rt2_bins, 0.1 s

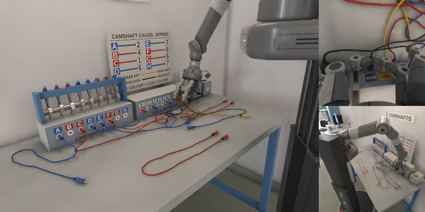R 373 -458 901, 13 16 -98, 48 85 21, 0, tips 0 -13 159, 30 95 176, 0 7 161, -30 95 176. Base. Camera 230 698 1255, 25 -91 -33, -97 -25 -4

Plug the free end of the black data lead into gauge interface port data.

0 127 128 128 128 128 128 255 128 128 128 128 128 128 128 128 128 128 128 128 128 128 128
